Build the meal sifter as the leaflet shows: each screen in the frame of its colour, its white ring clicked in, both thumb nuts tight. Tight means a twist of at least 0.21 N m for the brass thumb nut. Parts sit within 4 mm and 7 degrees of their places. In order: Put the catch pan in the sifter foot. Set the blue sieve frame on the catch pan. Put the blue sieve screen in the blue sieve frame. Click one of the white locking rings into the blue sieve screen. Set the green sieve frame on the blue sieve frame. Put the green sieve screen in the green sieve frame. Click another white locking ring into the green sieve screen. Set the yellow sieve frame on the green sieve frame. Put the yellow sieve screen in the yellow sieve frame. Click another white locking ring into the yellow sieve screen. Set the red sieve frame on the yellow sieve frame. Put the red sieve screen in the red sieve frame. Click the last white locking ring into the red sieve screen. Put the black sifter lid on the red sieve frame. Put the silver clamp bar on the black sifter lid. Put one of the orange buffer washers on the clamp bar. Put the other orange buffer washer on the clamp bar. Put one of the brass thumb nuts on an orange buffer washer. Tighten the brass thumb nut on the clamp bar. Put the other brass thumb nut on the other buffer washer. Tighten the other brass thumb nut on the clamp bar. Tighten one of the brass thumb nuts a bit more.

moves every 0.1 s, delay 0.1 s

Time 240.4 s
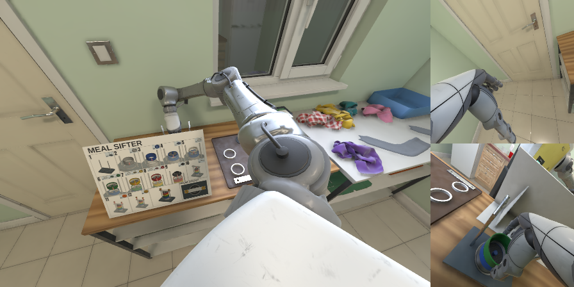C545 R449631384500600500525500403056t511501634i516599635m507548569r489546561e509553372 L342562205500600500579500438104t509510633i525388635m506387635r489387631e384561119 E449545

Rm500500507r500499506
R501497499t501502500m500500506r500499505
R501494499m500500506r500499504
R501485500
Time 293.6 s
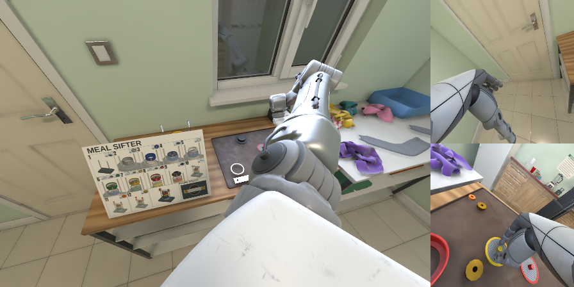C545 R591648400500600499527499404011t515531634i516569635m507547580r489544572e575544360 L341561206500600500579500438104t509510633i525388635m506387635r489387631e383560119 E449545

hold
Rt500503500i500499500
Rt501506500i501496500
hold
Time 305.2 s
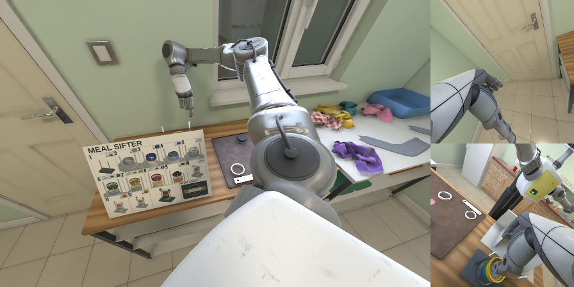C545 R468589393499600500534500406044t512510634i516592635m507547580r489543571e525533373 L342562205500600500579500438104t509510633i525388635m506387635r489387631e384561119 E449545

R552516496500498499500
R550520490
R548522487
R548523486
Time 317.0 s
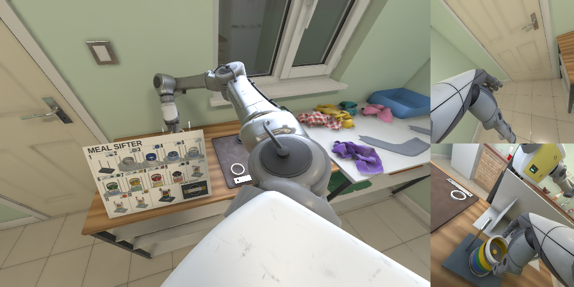C545 R448617384500600500525500403042t512511634i516590635m507549568r489547560e512549373 L342562205500600500579500438104t509510633i525388635m506387635r489387631e384561119 E449545

R502504499t500513499
R502504500t500513499
R501503500t500513499
R501502499t500513499
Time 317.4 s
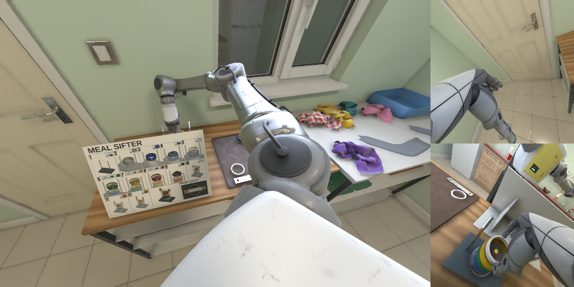C545 R449619384500600500525500403042t512511634i516590635m507549568r489547560e512550373 L342562205500600500579500438104t509510633i525388635m506387635r489387631e384561119 E449545

R501501499t500507500i501493500
Rt500501500i500499500
Rt500499500i500501500
hold
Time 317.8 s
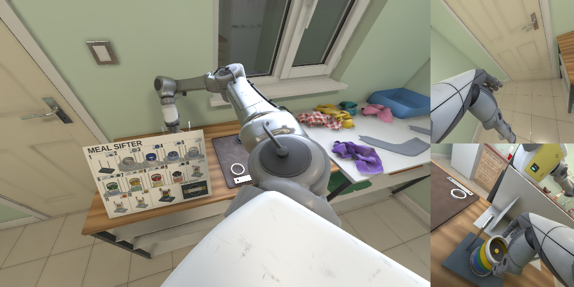C545 R449619384500600500525500403043t512510634i516591635m507549568r489547560e512551373 L342562205500600500579500438104t509510633i525388635m506387635r489387631e384561119 E449545

Rt500499500i500501500
Rt500499500i500501500
Rt500497500i500503500
hold
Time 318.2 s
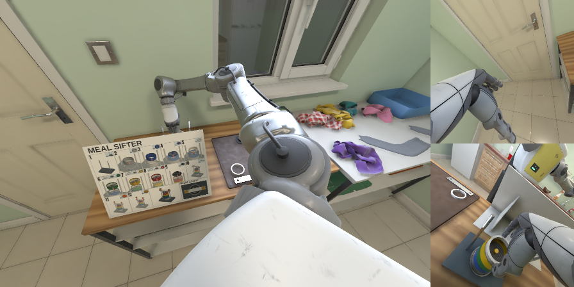C545 R449619384500600500525500403045t512509634i516592635m507549568r489547560e512551373 L342562205500600500579500438104t509510633i525388635m506387635r489387631e384561119 E449545

Ri500503500m500499504r500498503
Rm500499506r500497507
Rm500500506r500497507
R501497500m500500507r500498507
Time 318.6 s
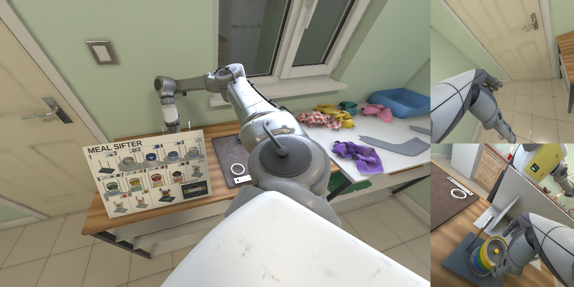C545 R449619384500600500525500403049t511507634i516595635m507547572r489544565e512551373 L342562205500600500579500438104t509510633i525388635m506387635r489387631e384561119 E449545

R501495500t500502500i500496500m500499507r500499505
R502495500t501505500i500494500
Rt501509500m500500503
Rt500504500i500494500
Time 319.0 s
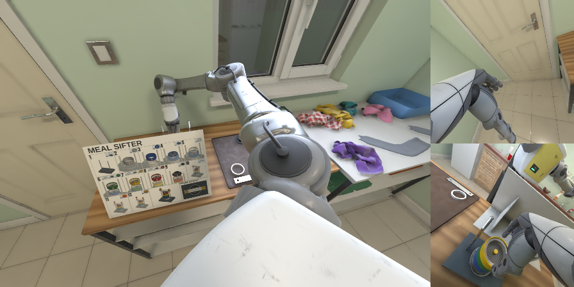C545 R449618384500600500525500403043t512510634i516591635m507547580r489543571e512550373 L342562205500600500579500438104t509510633i525388635m506387635r489387631e384561119 E449545

Rt500504500i500494500
Rt501505500i500491500
R501499499t501508500i500495500
Rt501508500i500495500
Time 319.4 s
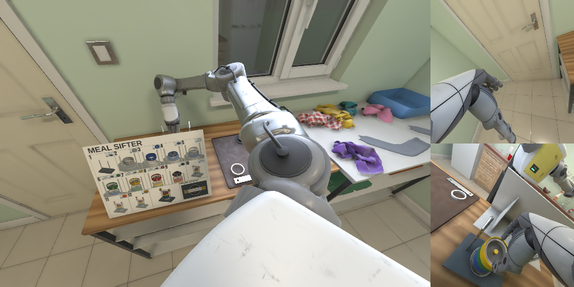C545 R449618384500600500525500403033t513516634i516583635m507547580r489543571e512550373 L342562205500600500579500438104t509510633i525388635m506387635r489387631e384561119 E449545

Rt499497500i500499500
Rt500501500i501493500m500500499r500500499
Rt500499500i500498500m500500499r500500501
Rt501504500i500498500m500499500
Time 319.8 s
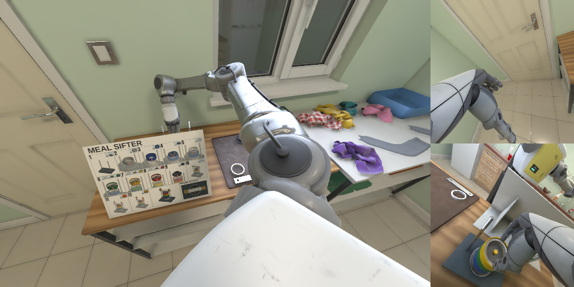C545 R449618384500600500525500403028t513519634i517578635m507547580r489543571e512550373 L342562205500600500579500438104t509510633i525388635m506387635r489387631e384561119 E449545

Rt500501500i500499500m500500501r500500501
Rt500505499i500494499m500500499r500501499
Rt500501500i499500500m500501500r500501500
Ri499500500
Rt500501501i500503501m500500501
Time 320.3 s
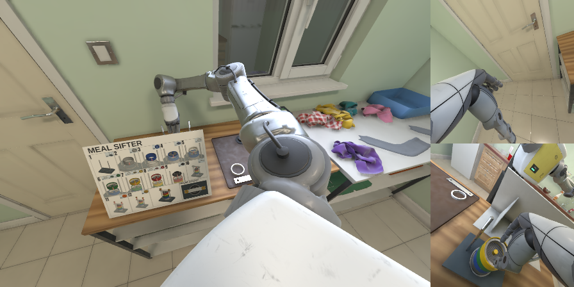C545 R449618384500600500525500403023t514523634i516576635m507547579r489544571e512550373 L342562205500600500579500438104t509510633i525388635m506387635r489387631e384561119 E449545

R501503499i500501500r500499500
R501507499
R501508500
R501507500
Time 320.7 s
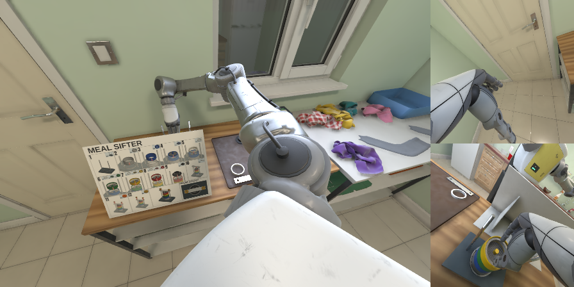C545 R449620384500600500525500403023t514524635i516578635m507547580r489543571e512551373 L342562205500600500579500438104t509510633i525388635m506387635r489387631e384561119 E449545

R501504499
R501503499
Rt500500499
hold
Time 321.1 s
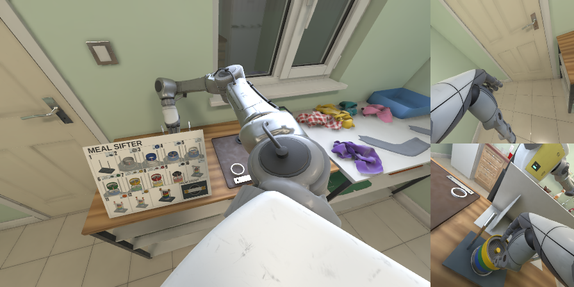C545 R448621385500600500525500403022t514524635i516577635m507547580r489543571e511552373 L342562205500600500579500438104t509510633i525388635m506387635r489387631e384561119 E449545

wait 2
Ri500501501
hold
Rt500499501i500502501
Ri500499500
Rt501503501i500496500
R502500499t501504500
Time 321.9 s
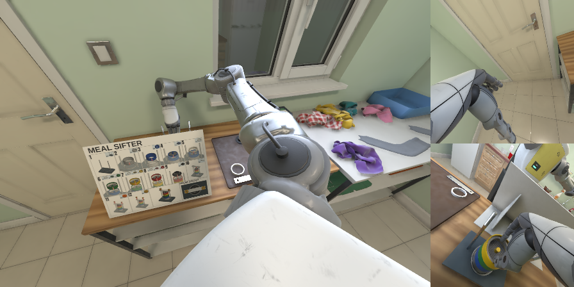C545 R448621385500600500525500403021t514524634i517576636m507547580r489543571e511552373 L342562206500600500579500438104t509510633i525388635m506387635r489387631e384561119 E449545

R502497499t501505500
R502493500t500505499i500494499
R501485500t501509498i501490497m500500497r500501497
R501477499t500499500i500502500m499500500r500501500
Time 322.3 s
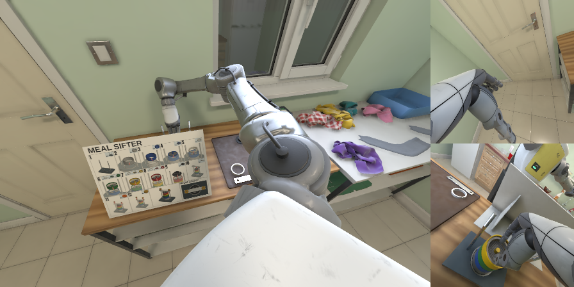C545 R449620384500600500525500403015t515528634i517572636m507547580r489543571e512551373 L342562205500600500579500438104t509510633i525388635m506387635r489387631e384560119 E449545

R502464499t499493501i499509501m500500501r500500501
R504452500t498488501i499515501m500500502
R512448502500498500500t498488500i499513500e507474500
R522452505500496500500t498489500i500512500e515473499
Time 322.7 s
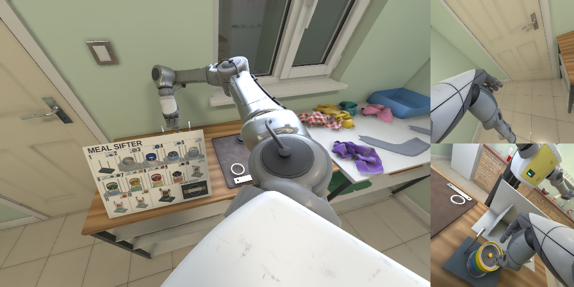C545 R449606384500600500525500403021t514525634i516576636m507547580r489543572e514544373 L342562205500600500579500438104t509510633i525388635m506387635r489387631e384561119 E449545

R536463509500494500500t498489500i500511500
R547476512499493499500t498489500i500511500
R552487514499492499500t498488500i500511500
R555494515499491499500t498488500i500511500
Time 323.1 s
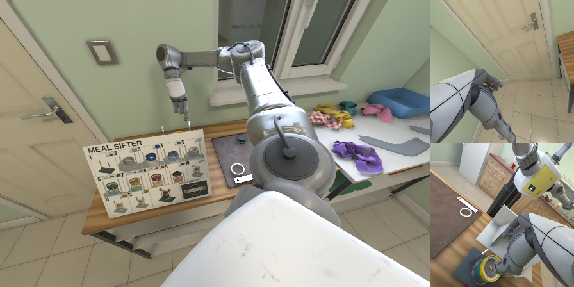C545 R463590388499600500533501406042t512511634i516591635m507547580r489543572e525534373 L342562205500600500579500438104t509510633i525388635m506387635r489387631e384560119 E449545

R556499515500490499500t498490500i500510500
R555502514500490499500i500506500
R555506513500490499500
R554509514500491499500
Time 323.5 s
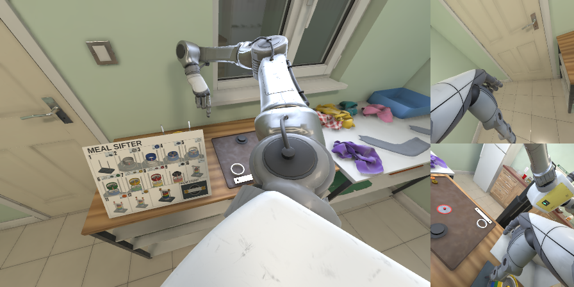C545 R485589394499600500546500411061t510498634i516604636m507547580r489543572e540531371 L342562205500600500579500438104t509510633i525388635m506387635r489387631e384560119 E449545

R554511514500490499500
R554513514500490499500
R554513513500490499500
R554514513500490499500
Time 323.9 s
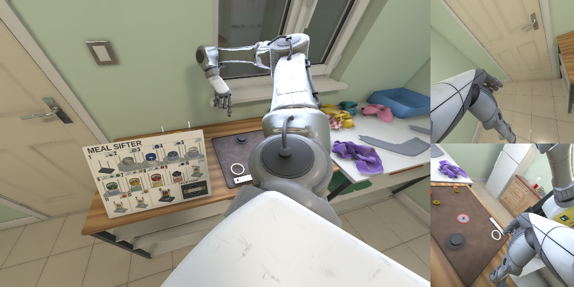C545 R508593401500600500558500418062t510498634i516604636m507547580r489543572e553530368 L342562206500600500579500438104t509510633i525388635m506387635r489387631e384560119 E449545

R554514513500490500500
R553514514501490500500
R554513514501490499500
R554513513501490499500
